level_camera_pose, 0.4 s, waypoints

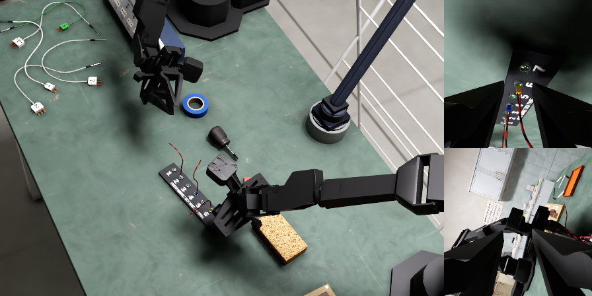R 10 1048 822, 36 -7 -93, -33 92 -19, 24. L 121 1190 663, -39 85 34, -63 2 -78, 24. Camera 1227, 9 82 57, 99 -10 0
R503762456536493407467592481024 L530797416461585534437502422024

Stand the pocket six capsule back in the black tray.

R496750472536493407467592480024 L543786405460585534437502422024
